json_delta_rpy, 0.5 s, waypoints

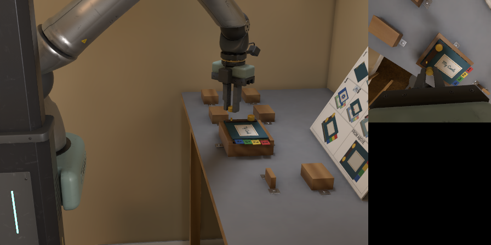R 251 -496 99, -1 1 -100, -74 -67 0, 19. Base. Camera -1010 -226 535, 93 -10 -35, -11 -99 0

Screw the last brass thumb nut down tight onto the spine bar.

{"arm": {"position": {"x": 7.1, "y": 1.8, "z": -7.6}, "rotation": {"roll": -0.1, "pitch": -0.5, "yaw": 4.0}, "grip": 0.12}}
